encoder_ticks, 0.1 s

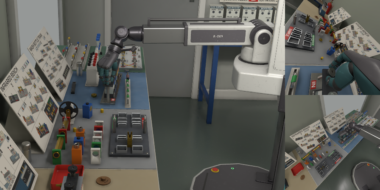R joints -17 88 174 30 -68 -61, 700 294 117, 1 -2 -100, 33 94 -2, 26, tips 15 28 122, 23 68 123, 7 70 123, -8 31 78, -18 32 69. Torso joints 640. Base. Camera 61 2127 849, 23 -90 -38, -96 -26 3
1858,3052,174,2394,1279,1355,26,15,28,122,23,68,123,7,70,123,-8,31,78,-18,32,69,640,0,0,2048

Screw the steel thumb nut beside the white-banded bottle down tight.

1868,3052,185,2430,1236,1278,20,15,31,122,23,67,123,7,69,123,-8,31,77,-18,33,71,640,0,0,2048
